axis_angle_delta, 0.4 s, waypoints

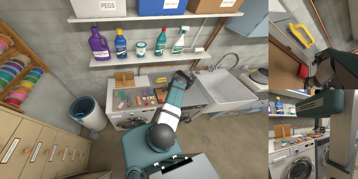R 571 -495 52, 8 -37 -92, 86 -45 26, 29, tips 15 16 125, 15 77 126, 6 44 74. Base. Camera 12 151 958, 58 -17 -79, -28 -96 0

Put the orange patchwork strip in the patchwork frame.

position: -0.5 3.9 1.6; rotation: 0.89 -0.26 -0.37 6.4; gripper: 4.7; thumb: 0.0 -1.2 0.0; index: 0.0 1.2 0.0; middle: 0.0 0.0 0.0
base: 0.0 0.0 0.0
